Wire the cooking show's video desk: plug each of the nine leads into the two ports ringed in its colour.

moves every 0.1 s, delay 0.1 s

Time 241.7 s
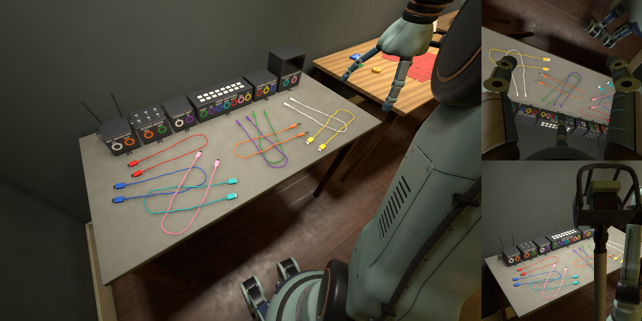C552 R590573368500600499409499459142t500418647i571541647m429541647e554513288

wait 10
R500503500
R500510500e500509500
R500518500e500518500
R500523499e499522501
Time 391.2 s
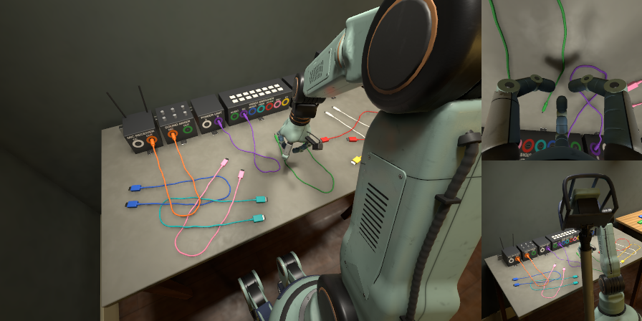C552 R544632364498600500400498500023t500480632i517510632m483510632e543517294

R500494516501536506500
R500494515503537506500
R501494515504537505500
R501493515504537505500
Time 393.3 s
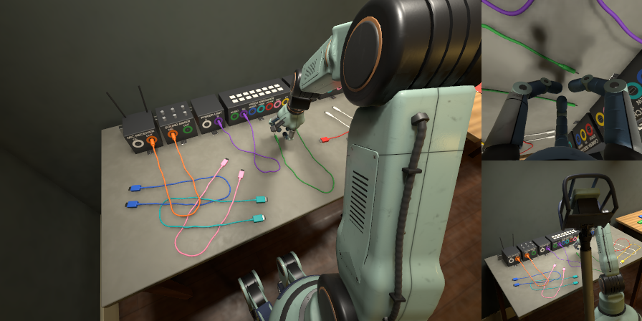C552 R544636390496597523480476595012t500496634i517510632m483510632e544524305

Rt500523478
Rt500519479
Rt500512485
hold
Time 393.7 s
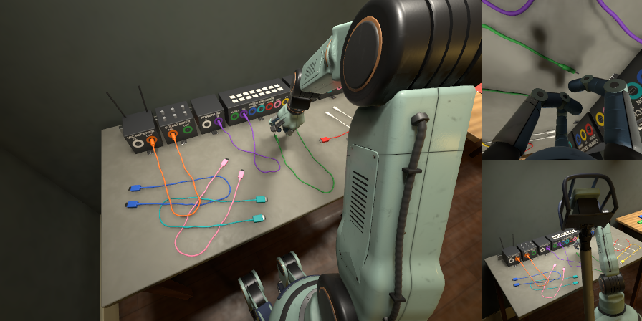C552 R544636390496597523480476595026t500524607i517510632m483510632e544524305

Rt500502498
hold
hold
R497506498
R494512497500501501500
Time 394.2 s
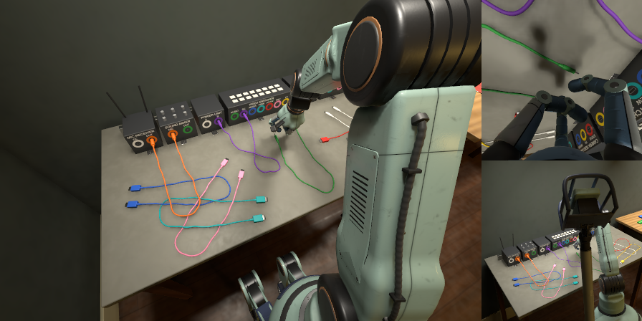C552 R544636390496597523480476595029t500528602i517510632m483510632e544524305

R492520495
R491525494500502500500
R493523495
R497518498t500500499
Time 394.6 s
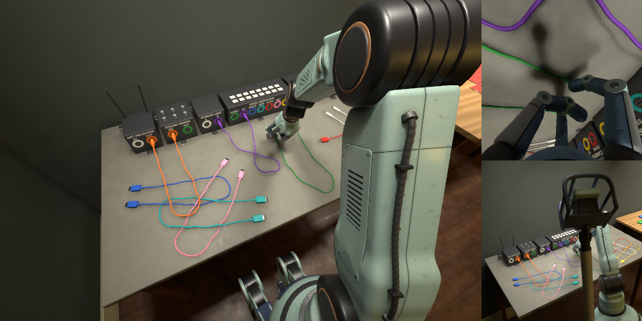C552 R540644388495597523482476595029t500528603i517510632m483510632e543526308

R500512500
R500507500
hold
Rt500500501m500500501
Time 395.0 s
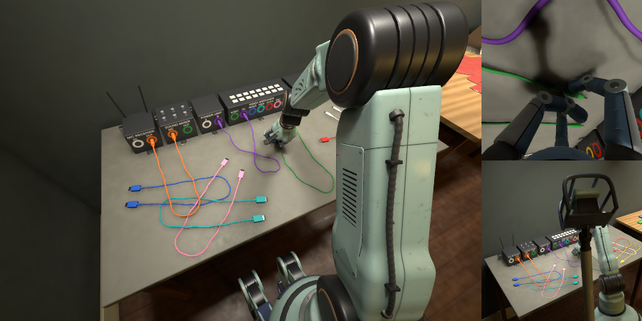C552 R540650388496597523482476595028t500528602i517510632m483510632e542528310

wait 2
R500500500
hold
R500500500i500499501
Rt500500499
hold
R500500500
Ri491494502m510495502
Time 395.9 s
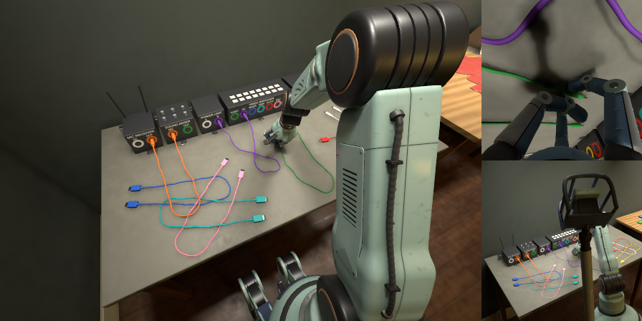C552 R540650388496597523482476595028t500528602i517510633m483510632e542528310

Rt500500501m511494500
Rm513492495
Rm515491489
Rm515491485
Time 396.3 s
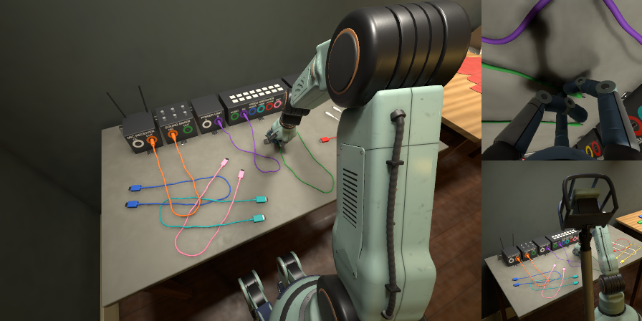C552 R540649388496597524482476595016t500528602i510506634m492504633e542527310

Rm516493485
Rt500500499m517497484
Rm517501483
Rm513497490
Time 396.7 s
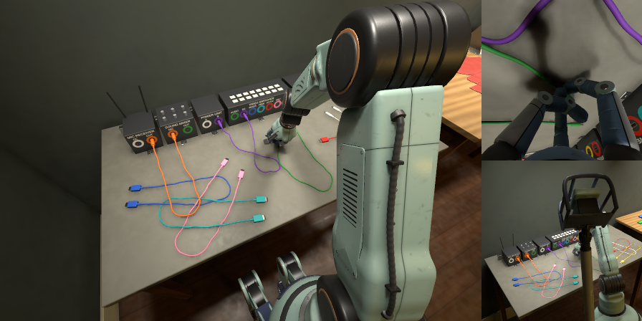C552 R540649388495597524482476595013t500529601i509505634m504497621e542527310

Rm511494492
Ri499499501m509494494
Rm506495494
Rt500499503
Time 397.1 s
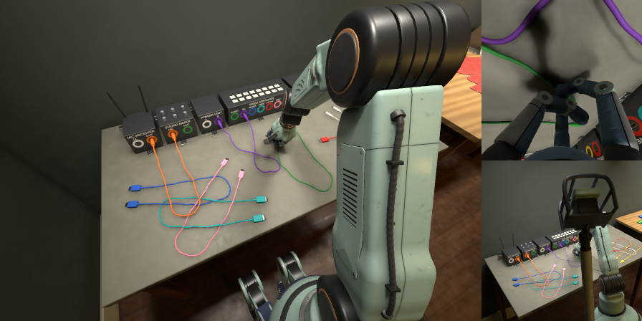C552 R540649388496597524482476595017t500529600i507505634m511494619e542527310

Rt500489516i499499499m491505508
Rt500462530i510505499m476514512
Rt500459527i512506498m476515511
Rt500463524i513507498m479515506
Ri506503500m485513503
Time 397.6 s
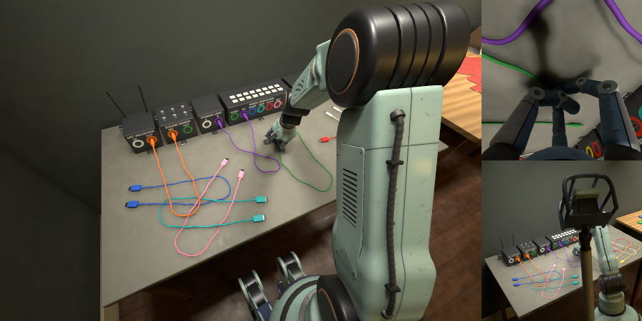C552 R540649388496597523482476595003t500501621i515508632m490501631e542527310

Rt500484508i501500501m490511502
R500502499t500485507i498499501m493509502
R500498499t500485507m495508503
R501492499500499501500t500487505m497505502
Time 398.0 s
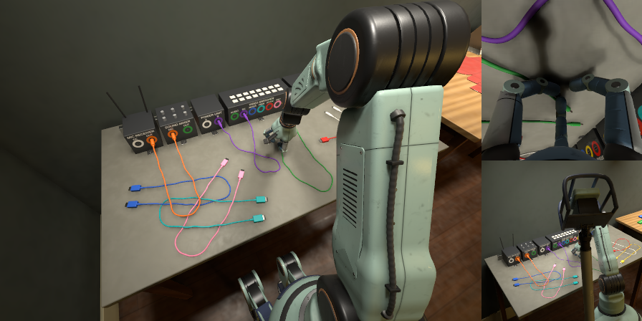C552 R540649388496597523482476596021t500487630i518510632m481511631e542527310

R503482500500495501500t500491504m503498501
R506473501500492500500t500499500m505495499
R506474501500491500500t500505498
R504481501500493500500t500507497
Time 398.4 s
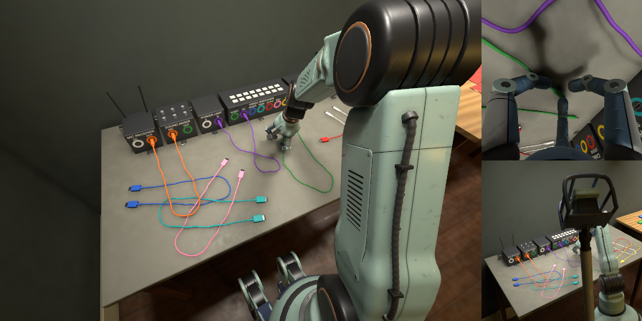C552 R541642388494597523476477594030t500474635i517510632m481513633e543525306

R502490501500496500500t500505498
hold
R500500500
hold
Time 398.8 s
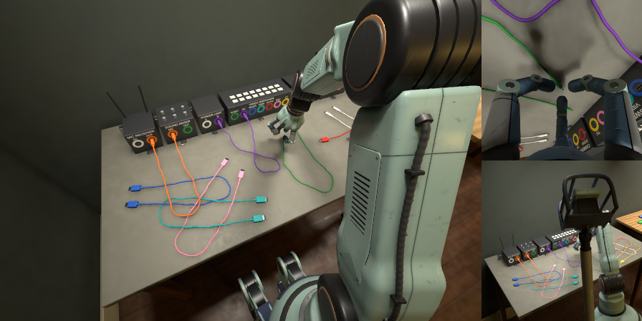C552 R542636388492597522470477592023t500481632i517510632m483510632e544523304

Rt500506504
Rt500515504
Rt500521496
Rt500526483
Rt500525480
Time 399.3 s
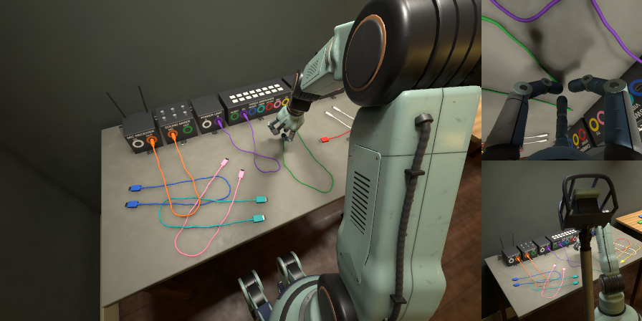C552 R542636388492597522470477592012t500497633i517510632m483510632e544523304

Rt500522478
Rt500518480
Rt500512486
hold
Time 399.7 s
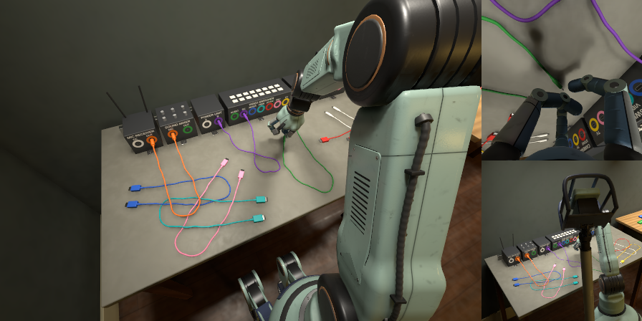C552 R542636388492597522470477592026t500524607i517510632m483510632e544523304

hold
R501502500500504500500
R502505500500508500500
R503509499500514500500
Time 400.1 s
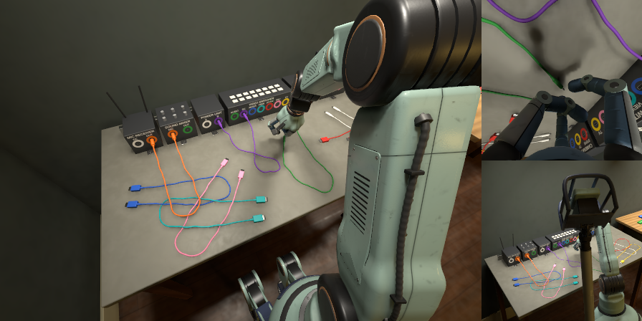C552 R542637388493597522473477594029t500529602i517510632m483510632e544523304

R504512498500520500500
R505513498500522500500
R505514498500522499500
R504516499500518499500
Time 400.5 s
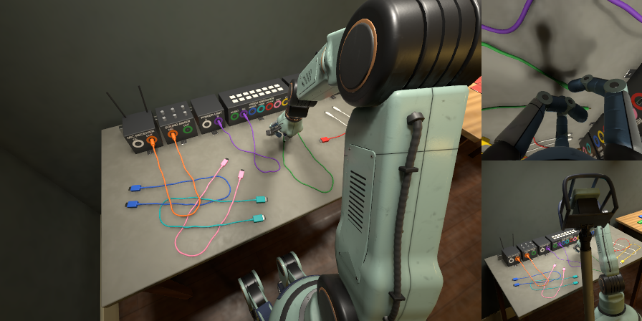C552 R545642387500597523501477597029t500529602i517510632m483510632e543524306

R502517500501513500500t500500499
R501515500
R501510499500502500500
R501505499t500500501
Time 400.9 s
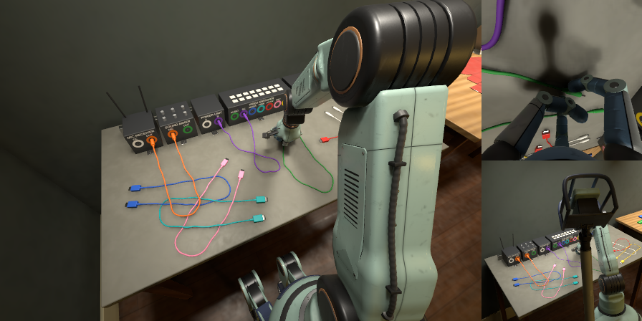C552 R546649387504597524517476596029t500529601i517510632m483510632e542527309

R500502500
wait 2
Ri491494502m509494502
Ri490494501
Ri487493496m512493498
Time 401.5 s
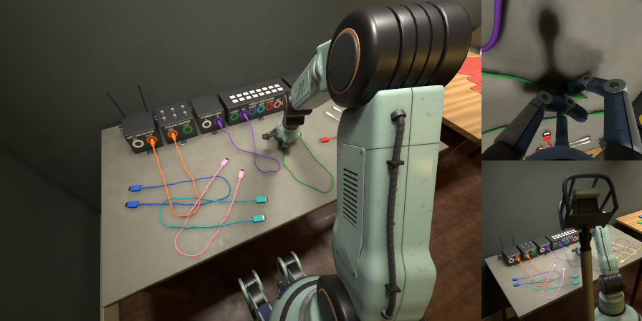C552 R546650387504597523517476596027t500529603i516509633m484509633e542527310

Rt500500499i485492490m515491490
Ri484491485m515491485
Rm516492485
Ri485496487m517495485
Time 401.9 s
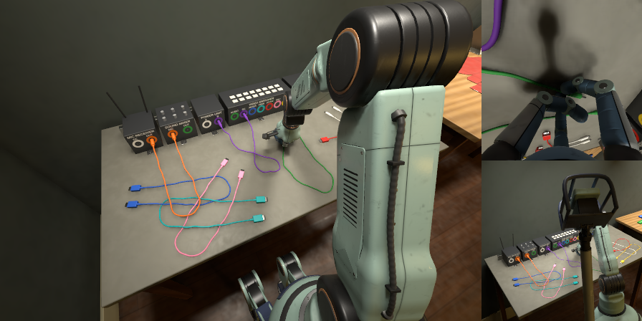C552 R546650387504597523517476596014t500529602i508500631m492501631e542527310

Rt500500501i486499490m517498488
Rm516499488
hold
hold
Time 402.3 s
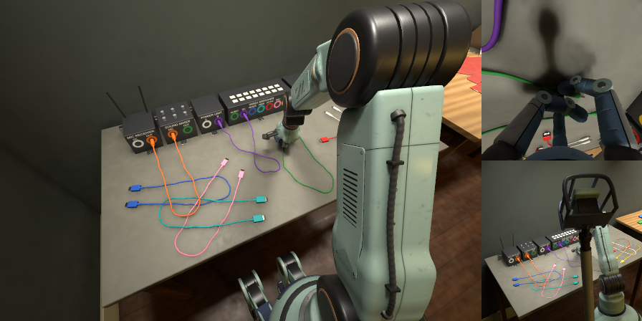C552 R546650387504597523517476596014t500529602i508498629m492498629e542527310

R500495500
R500488500
R500475500
R499463500
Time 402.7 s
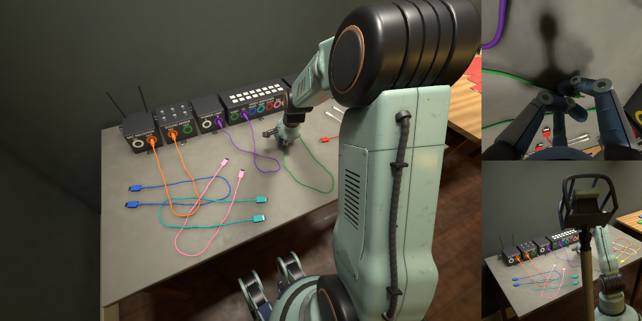C552 R546646387504597523517476596014t500529603i508498629m492498629e542526308

R495458498500499500500
R488459497500497500500
R474469495500495500500
R460483493499493500500
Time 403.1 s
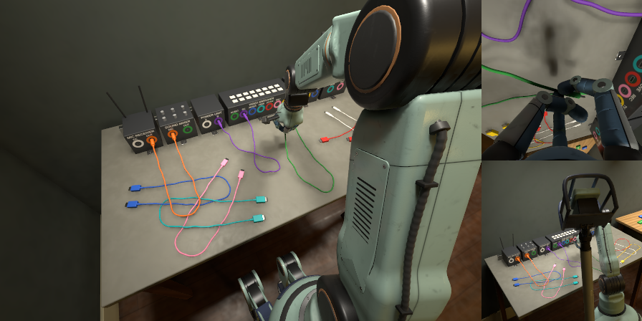C552 R542628386503597524514476596014t500529603i508498629m492498629e542520299

R448493491499491500500
R441498490500489500500
R438500488500488500500
R438500488500488501500
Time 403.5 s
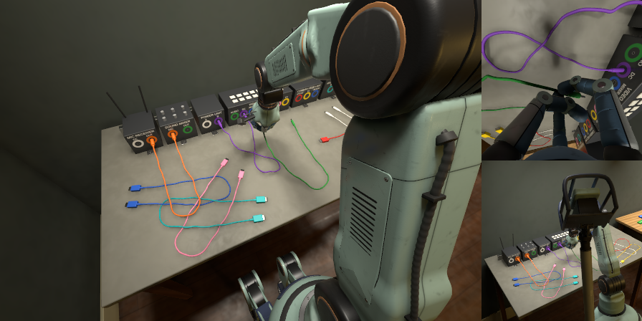C552 R518626382501597524499476597014t500529603i508498629m492498629e537518295

R437500488500488501500
R437501488499488501500
R436501488499488500500
R437500489500489500500
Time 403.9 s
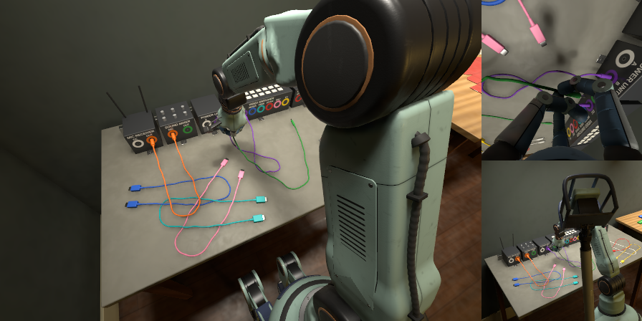C552 R490626377497597523482477596014t500529603i508498629m492498629e530520295

R441500489500489501500
R447502491500490501500
R455508497500492501500
R465515504500494501500
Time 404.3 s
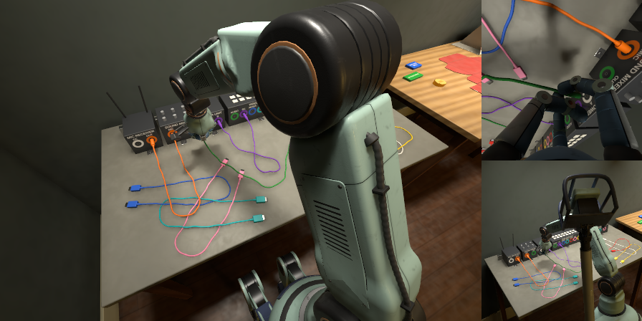C552 R465626373493597522467477592014t500529603i508498629m492498629e520525298

R477524512
R486528517500499501500
R492522517
R495512513
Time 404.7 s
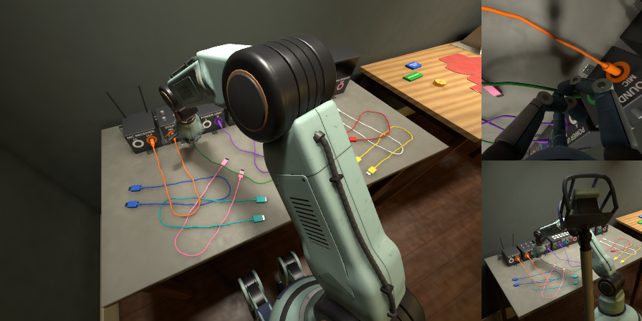C552 R456637378492597521464477590014t500529603i508498629m492498629e512534304

R498505507
hold
hold
hold
R498499502499499500500
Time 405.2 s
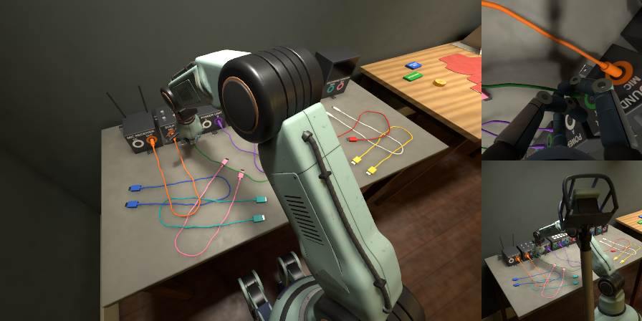C552 R455639381492597522464477590014t500529603i508498629m492498629e510537307

R496498505498499499500
R495498506498499499500
R495498506498499500500
R498501506
